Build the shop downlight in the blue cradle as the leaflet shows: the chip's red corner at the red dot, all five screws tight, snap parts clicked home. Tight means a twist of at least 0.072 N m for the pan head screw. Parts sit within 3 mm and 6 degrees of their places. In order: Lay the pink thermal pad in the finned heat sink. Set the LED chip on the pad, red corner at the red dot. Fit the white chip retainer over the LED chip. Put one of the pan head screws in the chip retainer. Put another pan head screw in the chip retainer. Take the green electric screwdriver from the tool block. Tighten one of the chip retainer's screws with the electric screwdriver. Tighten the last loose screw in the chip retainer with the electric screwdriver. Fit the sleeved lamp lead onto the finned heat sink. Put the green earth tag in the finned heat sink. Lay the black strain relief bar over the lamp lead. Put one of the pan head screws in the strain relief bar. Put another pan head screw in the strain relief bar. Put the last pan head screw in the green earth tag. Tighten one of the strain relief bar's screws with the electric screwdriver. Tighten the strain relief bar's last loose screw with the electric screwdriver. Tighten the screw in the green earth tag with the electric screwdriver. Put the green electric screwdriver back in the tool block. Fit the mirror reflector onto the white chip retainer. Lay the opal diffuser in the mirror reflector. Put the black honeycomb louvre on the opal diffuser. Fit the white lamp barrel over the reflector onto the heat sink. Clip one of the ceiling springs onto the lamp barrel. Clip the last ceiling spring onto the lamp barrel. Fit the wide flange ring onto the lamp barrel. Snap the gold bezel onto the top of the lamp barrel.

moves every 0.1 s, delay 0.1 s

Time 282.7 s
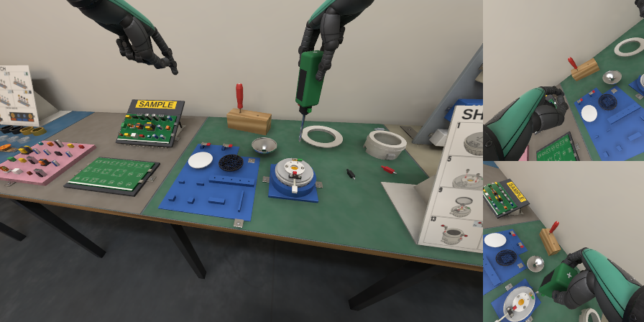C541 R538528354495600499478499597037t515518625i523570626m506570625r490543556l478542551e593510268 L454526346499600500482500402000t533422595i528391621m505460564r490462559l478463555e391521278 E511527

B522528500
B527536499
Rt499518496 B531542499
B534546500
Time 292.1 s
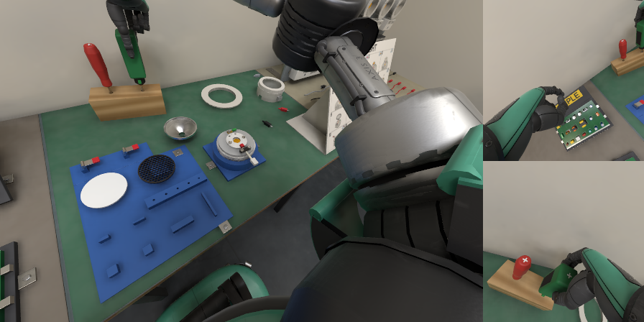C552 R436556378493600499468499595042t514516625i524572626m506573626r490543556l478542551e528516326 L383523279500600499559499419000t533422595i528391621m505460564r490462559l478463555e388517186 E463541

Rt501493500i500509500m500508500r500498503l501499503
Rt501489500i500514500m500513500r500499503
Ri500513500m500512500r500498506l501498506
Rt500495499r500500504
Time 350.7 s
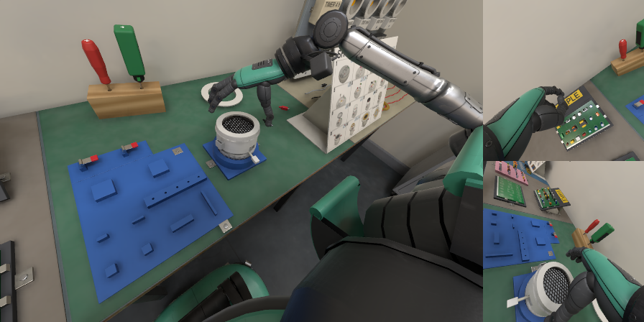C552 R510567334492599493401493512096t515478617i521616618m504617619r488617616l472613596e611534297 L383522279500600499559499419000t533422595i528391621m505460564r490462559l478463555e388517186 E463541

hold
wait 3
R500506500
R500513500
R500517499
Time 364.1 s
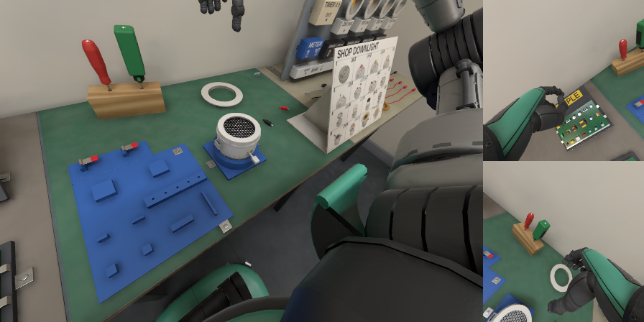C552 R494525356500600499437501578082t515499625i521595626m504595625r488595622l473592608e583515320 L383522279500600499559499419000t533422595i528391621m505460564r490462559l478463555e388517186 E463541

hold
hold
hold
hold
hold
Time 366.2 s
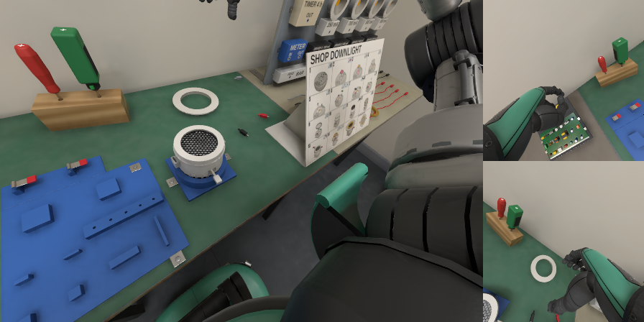C552 R492522358500600500441500581082t515499625i521595626m504595625r488595622l473592608e583513323 L383522279500600499559499419000t533422595i528391621m505460564r490462559l478463555e391517188 E463541

B500441498
B501447498
B501456499
B500466500
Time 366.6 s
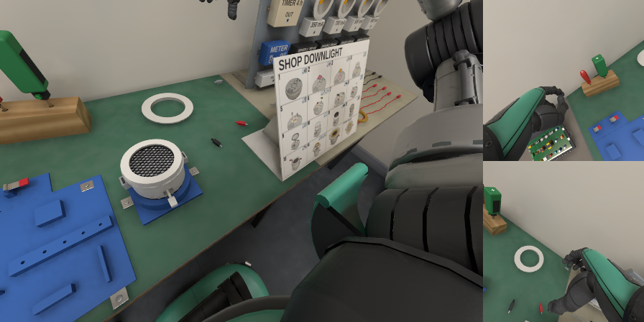C552 R492522358500600499441500581082t515498625i521595626m504595625r488595622l473592608e581513322 L383521279500600499559499419000t533422595i528391621m505460564r490462559l478463555e389517187 E463541

B500478500
hold
hold
hold
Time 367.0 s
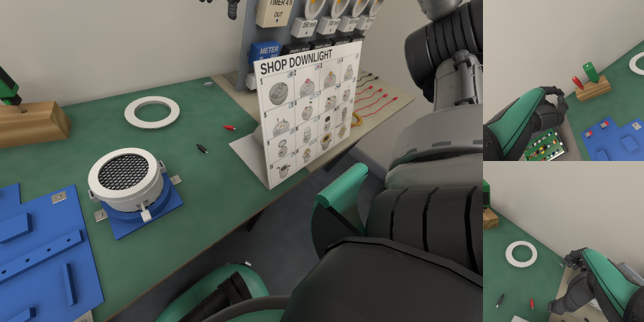C552 R492522358500600499441500581082t515499625i521595626m504595625r488595622l473592608e580513321 L383521279500600499559499419000t533422595i528391621m505460564r490462559l478463555e387517186 E463541

hold
hold
hold
hold
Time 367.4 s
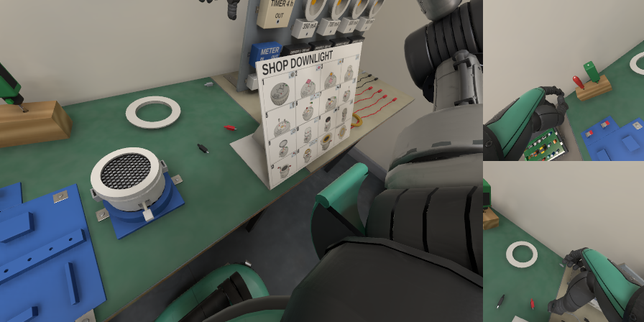C552 R492522358500600500441500581082t515499625i521595626m504595625r488595622l473592608e580513321 L383522279500600499559499419000t533422595i528391621m505460564r490462559l478463555e388517186 E463541

hold
E502500
E516500
E544499
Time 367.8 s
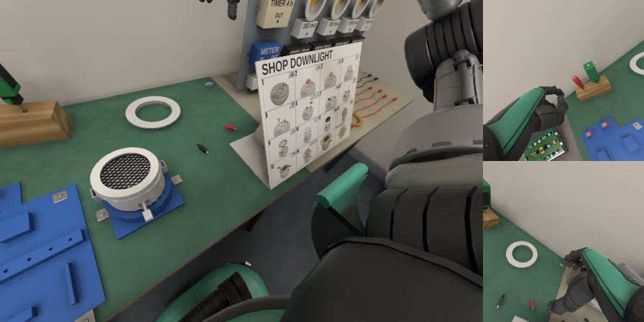C552 R493522358500600500441500581082t515498625i521595626m504595625r488595622l473592608e581513321 L383522279500600499559499419000t533422595i528391621m505460564r490462559l478463555e388517187 E463541

E579498
E612497
E635497
E646497
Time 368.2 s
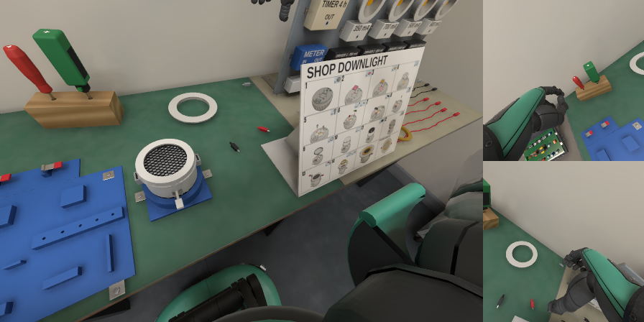C554 R532522354500600500469500595082t515499625i521595626m504595625r488595622l473592608e605513292 L404521312500600499531499405000t533422595i528391621m505460564r490462559l478463555e380516223 E481541

E642497
E624497
E594497
E557498
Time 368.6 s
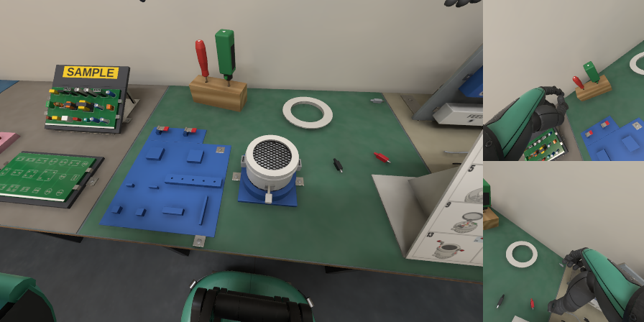C554 R588522324500600500518500598082t515499625i521595626m504595625r488595622l473592608e622513235 L455521348500600499482499402000t533422595i528391621m505460564r490462559l478463555e391516281 E511540

hold
hold
hold
hold
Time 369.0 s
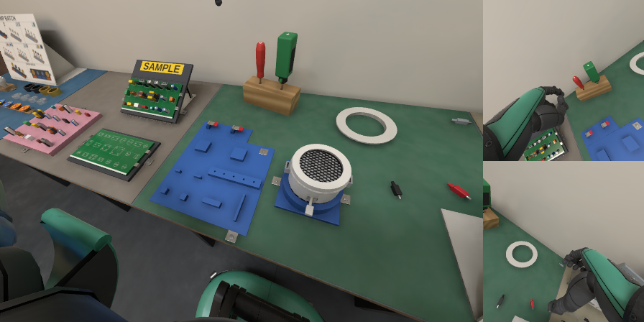C553 R604522305500600500536500593082t515498625i521595626m504595625r488595622l473592608e620513211 L479522355500600499463499407000t533422595i528391621m505460564r490462559l478463555e403517301 E522540

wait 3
Lt500508510i498500501m500500501
Lt496533527i493501502m500499504r500500502
Lt490562531i490503502m501498507r500499503l501500501
Lt486575518i491504501m501499507r500498506l501499503
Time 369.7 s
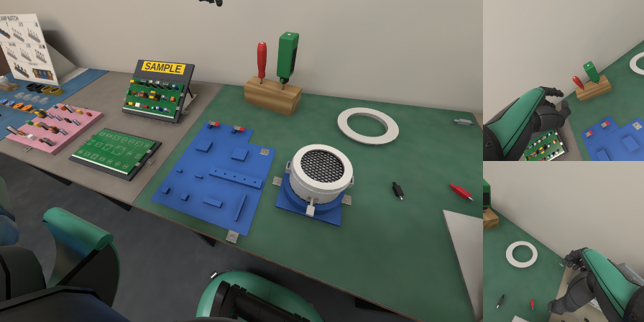C553 R604522305500600500536500593082t515499625i521595626m504595625r488595622l473592608e620513211 L479522355500600499463499407013t529453621i522391623m506459568r490462560l478463555e404517301 E522540

Lt486559503i493503501m501499505
Lt491533495m500498504l501500502
Lr500500502l500500501
Lr500499501l500500501
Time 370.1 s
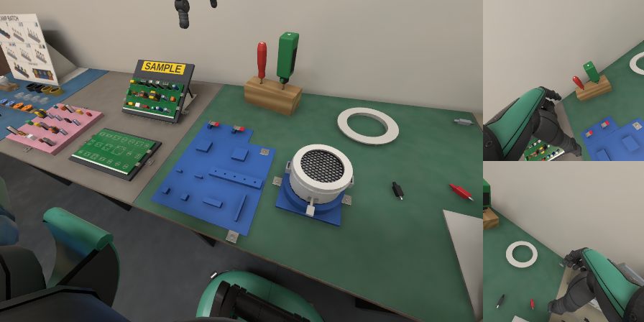C553 R604522305500600500536500593082t515499625i521595626m504595625r488595622l473592608e620513211 L479522355500600499463499407070t515511623i515394623m506457574r490460565l479462558e404517301 E522540

Ll500499501
Lt500501500
Ll500499501
hold
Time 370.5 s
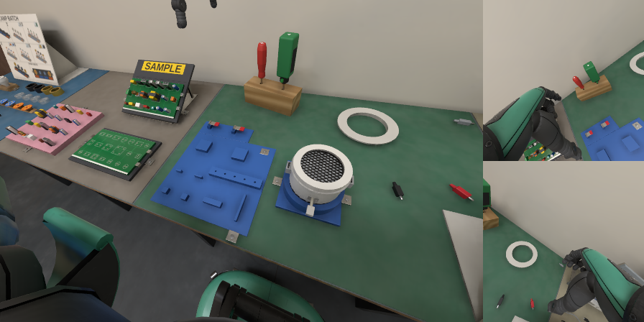C553 R604522305500600500536500593082t515499625i521595626m504595625r488595622l473592608e620513211 L479522355500600499463499407072t515513623i515394623m506456574r490459566l478461559e404517301 E522540

hold
L501496500t500490502i500511502
L502496500500500501500t500488502i500516502
L504515501t500489501i500516501
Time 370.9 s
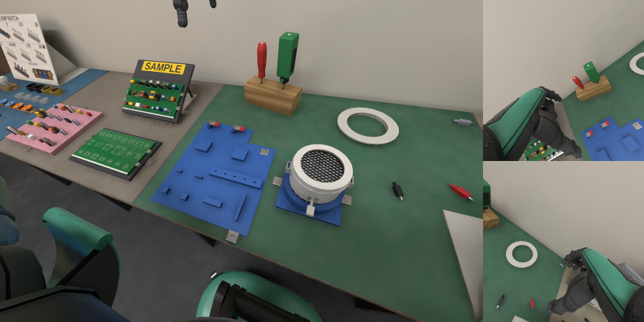C553 R604522305500600500536500593082t515499625i521595626m504595625r488595622l473592608e621513211 L479521355499600499463499407059t515504625i515404625m506456574r490459566l478461560e404516302 E522540

L505538501501500502500t500490500i500512500
L505553501t500491500i500511500
L505555501501500501500t500490500i500512500
L505556501501500502500t500490500i500512500
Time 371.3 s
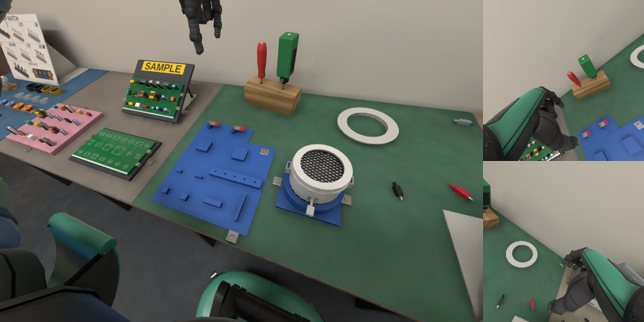C553 R604522305500600500536501593082t515499625i521595626m504595625r488595622l473592608e621513211 L481539356497600501463499407039t515493625i515420625m506456574r490459566l478461560e401523300 E522540

L506555501t500491500i500512500e493513496
L506555501501500502500t500491500i500505500e495511497
L505555501t500491500i500504500
L504556501500500502500t500494500
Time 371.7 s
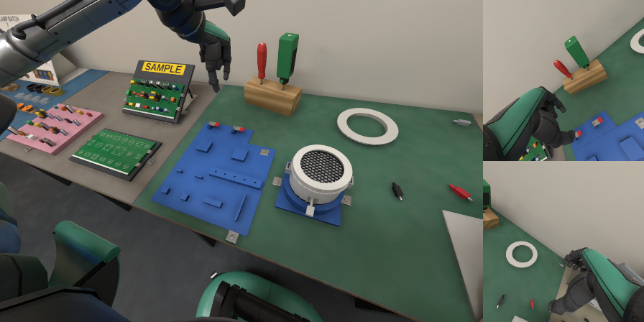C553 R604522305500600500536500593082t515499625i521595626m504595625r488595622l473592608e620513211 L483562356494600502463499407023t515481625i515430626m506456574r490459566l478461560e399528300 E522540

L504555501501500502500t500498499i500507499m500500499l501500499
L505553501t500498500i500501500m500501500l501500500
L505550501501500501500t500497499i500502499m500501500
L503541500t500491499i501506499m500500499r500500499l500500499
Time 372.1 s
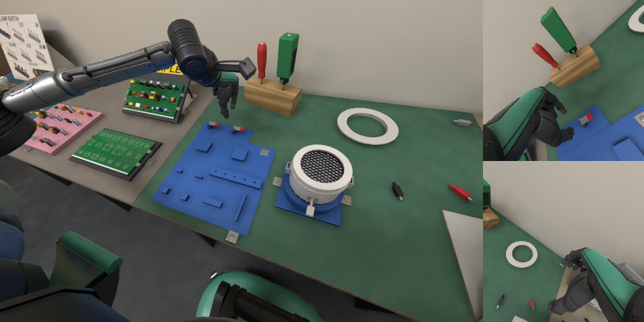C553 R604522305500600500536500593082t515499625i521595626m504595625r488595622l473592608e621513211 L485583357492600502463499407017t515477624i515433625m506457574r490459566l479461559e400534300 E522540

L501529500t500499500i500499500m500499500r500501500l500500501e501505501
L500515500t500496499i500503499m500499499l500500499
Lt499502501i499495501m500500501r500500501l500500501
hold
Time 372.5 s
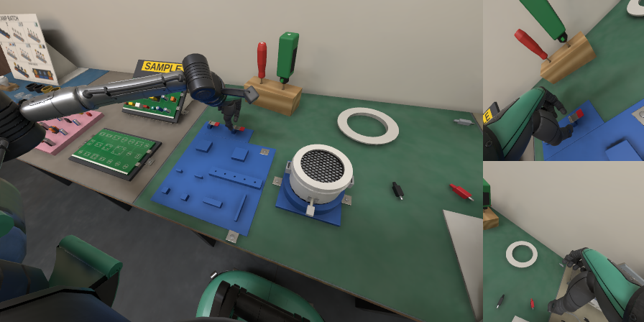C553 R604522305500600500536500593082t515499625i521595626m504595625r488595622l473592608e620513211 L485591357492600503463499407012t515473624i516436624m506456573r490460566l479461559e400536301 E522540

Lt500502501
Li500499500
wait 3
L501503499
L501506498500499500500
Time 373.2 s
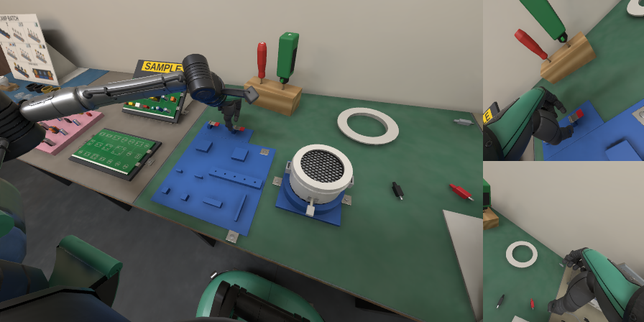C553 R604522305500600500536500593082t515499625i521595626m504595625r488595622l473592608e620513211 L485591357492600503463499407015t515475625i515432625m506457574r490460566l479461560e400536301 E522540

L501508499
L500506500
L500505500
L500503499
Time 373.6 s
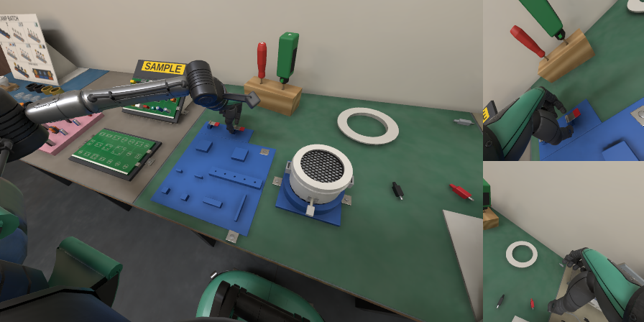C553 R604522305500600500536500593082t515499625i521595626m504595625r488595622l473592608e620513211 L486594356492600502464499407015t515475625i515432625m506457574r490460566l479461560e401536301 E522540

L500502500
hold
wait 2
Lt500493500i500505500
hold
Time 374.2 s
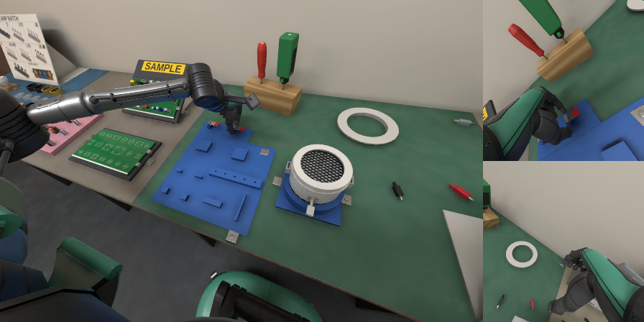C553 R604522305500600500536500593082t515499625i521595626m504595625r488595622l473592608e620513211 L486595356492600502464499407015t515475625i515432625m506457574r490460566l479461560e401537301 E522540

Lt500493500i500505500
Lt500494500i500505500
Lt500494499i501505500
Lt500500499i501505500
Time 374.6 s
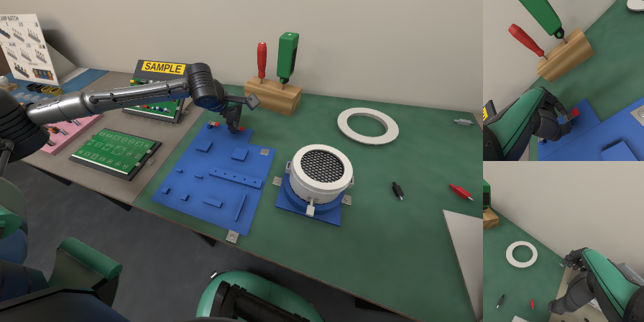C553 R604522305500600500536500593082t515499625i521595626m504595625r488595622l473592608e620513211 L486595356492600502464499407005t515468625i515438626m506457574r490460566l479461560e401537301 E522540

Lt500495499i500503499
Lt501491497i501507497m500500498r500500498l500500498
Lt501488497i501507497m500500497r500500497l501500497
Li501508498m500500497r500500497
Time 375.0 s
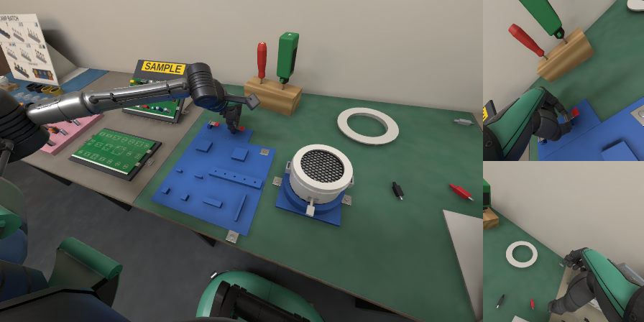C553 R604522305500600500536500593082t515499625i521595626m504595625r488595622l473592608e620513211 L486595356492600502464499407003t515467625i516440625m506457573r490460565l478461559e401537301 E522540

Lt501490498m500500497r500500497l501499497
Lm500500497r500500497
Lm500500497r500500497l500500498
Lm500500497r500500497l500500498
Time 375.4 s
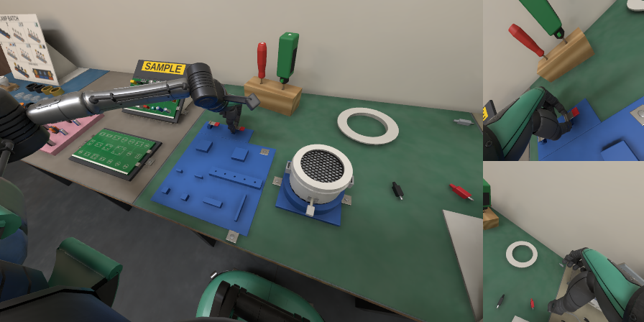C553 R604522305500600500536500593082t515499625i521595626m504595625r488595622l473592608e620513211 L486595356492600502464499407003t515466625i515440626m507456570r490460562l479460556e401537301 E522540

hold
Lm500500497r500499498l500499498
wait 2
Lm500499498r499499498l500499499
hold
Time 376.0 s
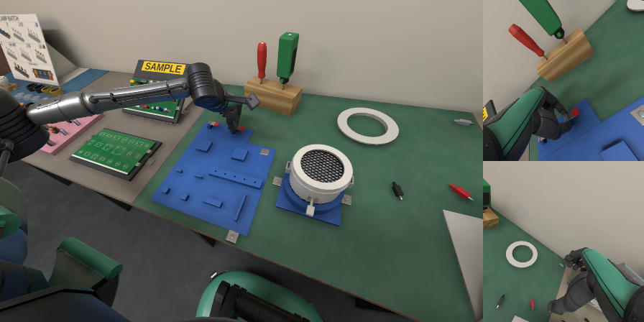C553 R604522305500600500536500593082t515499625i521595626m504595625r488595622l473592608e621513211 L486595356492600502464499407003t515466625i515440626m507455564r490458557l478459552e401537301 E522540

hold
L500496500
L500492500
L500487500
L501484499
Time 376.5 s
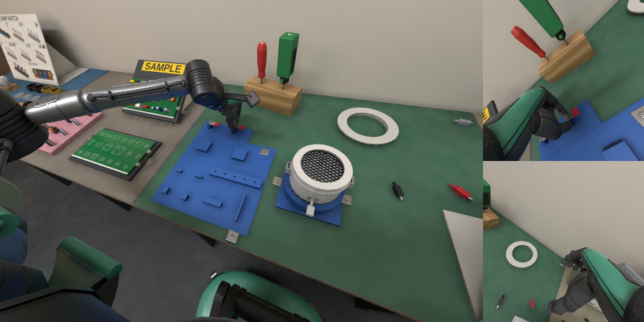C553 R604522305500600500536500593082t515499625i521595626m504595625r488595622l473592608e620513211 L486593356492600502464499407003t515466625i515440626m507455564r490458557l478458552e401536301 E522540

L504477496
L510470491
L520468481
L530472471499499501500e518489514
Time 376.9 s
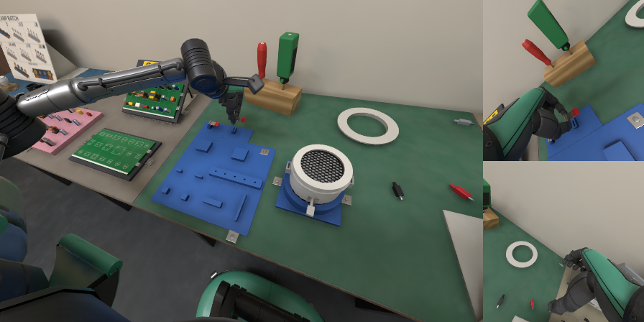C553 R604522305500600500536500593082t515499625i521595626m504595625r488595622l473592608e621513211 L488583354492600503464500407003t515466625i515439626m507455564r490458557l478458552e401535301 E522540

L536475465
L537475465
L537477465
L537478465499500500500
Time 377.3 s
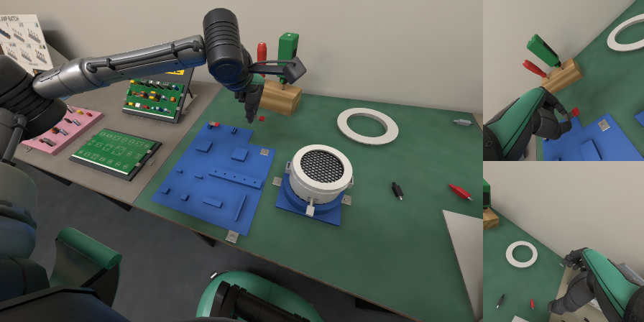C553 R604522305500600500536501593082t515498625i521595626m504595625r488595622l473592608e620513211 L504572339491600502465499406003t515466625i515439626m507455564r490458557l478458552e414530310 E522540

L537480464e539488516
L538482463499500500500e542485514
L539486462499500500500e545487512
L540489462e549489509
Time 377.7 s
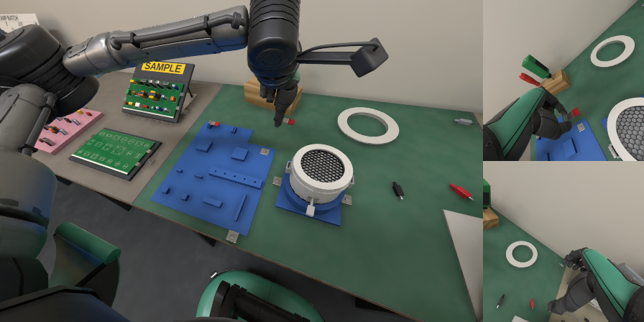C553 R604522305500600500536501593082t515499625i521595626m504595625r488595622l473592608e620513211 L520564324491600501465498406003t515466625i515439626m507455564r490458557l478458552e431524315 E522540

L540492462499500500500
L540495462499500500500
L540498461e552485497
L539500462499500500500e549481493
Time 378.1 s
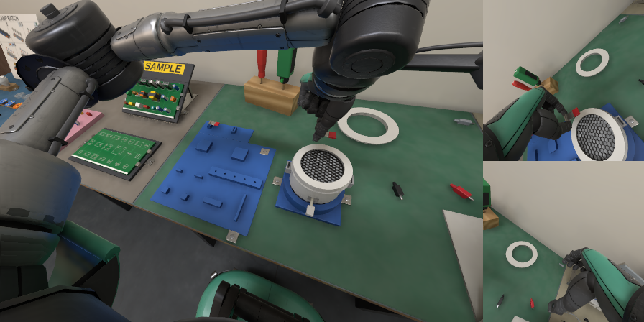C553 R604522305500600500536501593082t515499625i521595626m504595625r488595622l473592608e620513211 L536562308491600500465497406003t515466625i515439626m507455564r490458557l478458552e452521316 E522540

L536503465e546480489
L531509469e539484488
L520515480e527493491
L510518490e512501497
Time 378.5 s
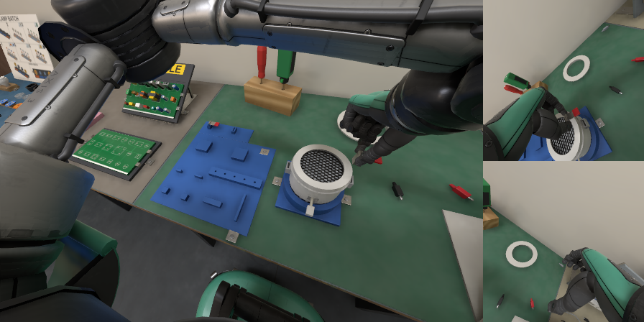C553 R604522305500600500536500593082t515499625i521595626m504595625r488595622l473592608e620513211 L548565297491600500465497406003t515466625i515439626m507455564r490458557l478458552e465515313 E522540

L502513497
hold
hold
L500499500
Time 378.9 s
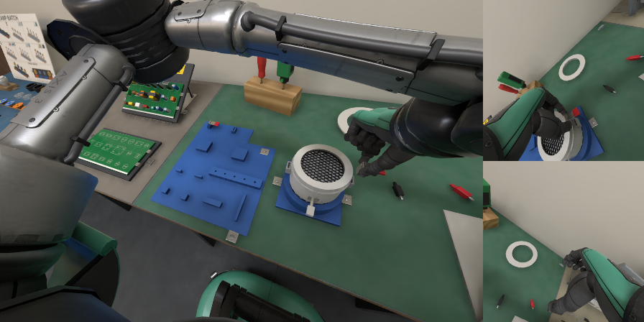C553 R604522305500600500536500593082t515499625i521595626m504595625r488595622l473592608e620513211 L549569295491600499465496406003t515466625i515439626m507455564r490458557l478458552e469515312 E522540

hold
hold
hold
L499501500497499499500
L499503501493499499500
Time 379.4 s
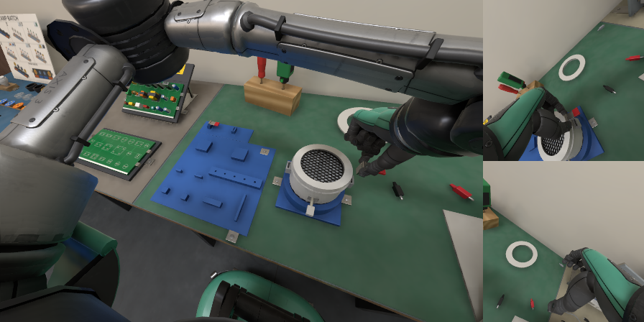C553 R604522305500600500536500593082t515499625i521595626m504595625r488595622l473592608e620513211 L549569295491600499465496406003t515466625i515439626m507455564r490458557l478458552e469515312 E522540

L499505502489499498500
L499507503488499497500
L499509502491499498500
L499511501494499499500
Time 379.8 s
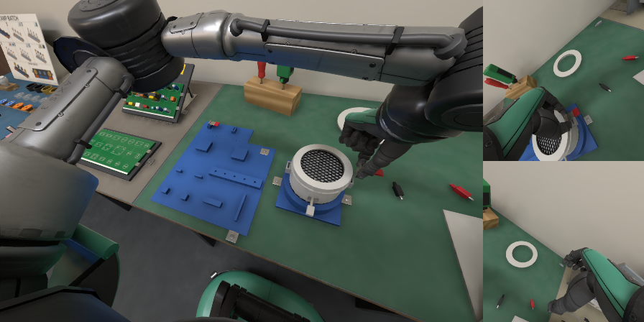C553 R604522305500600500536500593082t515499625i521595626m504595625r488595622l473592608e621513211 L549572296495599484466483407003t515466625i515439626m507455564r490458557l478458552e464520314 E522540

L499509500
L500505500
hold
hold
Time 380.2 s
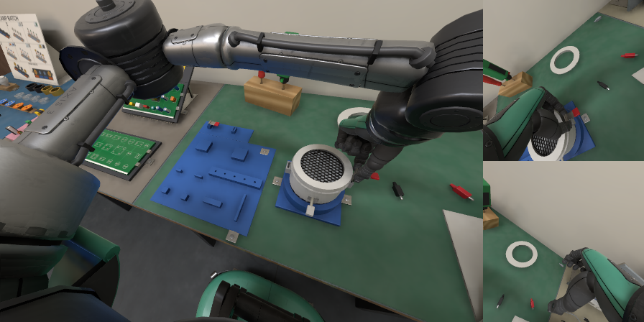C553 R604522305500600500536500593082t515499625i521595626m504595625r488595622l473592608e620513211 L549574296495598481467481408003t515466625i515439626m507455564r490458557l478458552e463522315 E522540

hold
hold
L500500499501500501500
hold
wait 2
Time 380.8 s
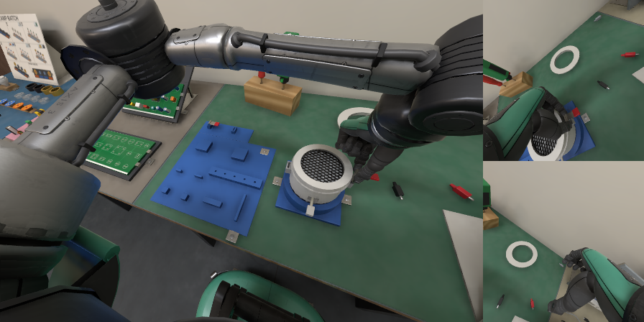C553 R604522305500600500536500593082t515499625i521595626m504595625r488595622l473592608e620513211 L549574296494598482467481407003t515466625i515439626m507455564r490458557l478458552e464522315 E522540

L499499500499500499500
L499499501
L499500501499500499500
hold
hold
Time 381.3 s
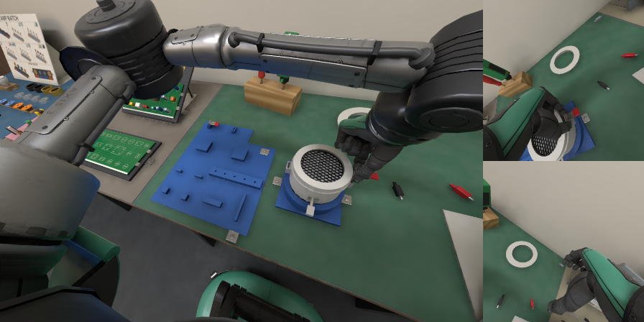C553 R604522305500600500536500593082t515499625i521595626m504595625r488595622l473592608e620513211 L549574296495598481467481408003t515466625i515439626m507455564r490458557l478458552e463522315 E522540

hold
L500501499
L500502499t501492497i502509497r500499500
L500502500
L500501501501500500500
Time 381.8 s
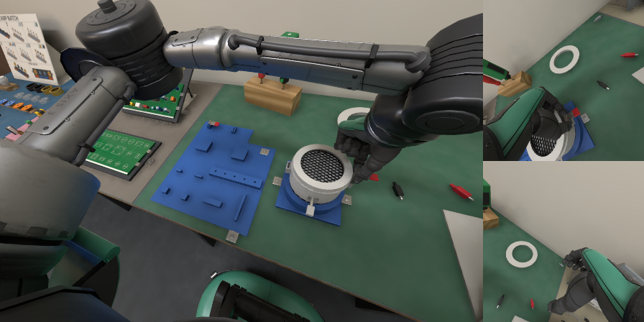C553 R604522305500600500536500593082t515499625i521595626m504595625r488595622l473592608e620513211 L549575296495598481467481408003t515466625i516440626m507455564r490458557l478458552e463523315 E522540

L500501501502500500500
L500500501503500499500
L500501499505500498500
L499501498507500497500
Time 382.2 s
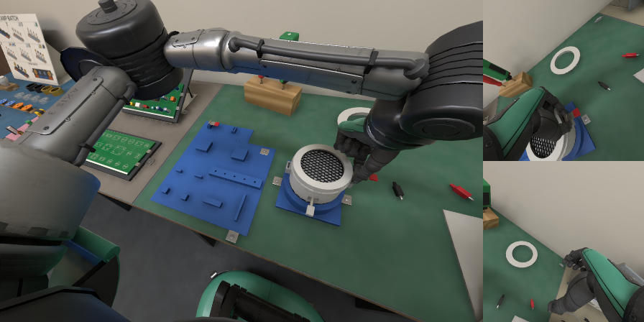C553 R604522305500600500536500593082t515499625i521595626m504595625r488595622l473592608e620513211 L549575296497599485467485407004t515466625i516440626m507455564r490458557l478458552e463522315 E522540

L499502496508500497500
L499502496507500498500
L499501497504500499500
hold
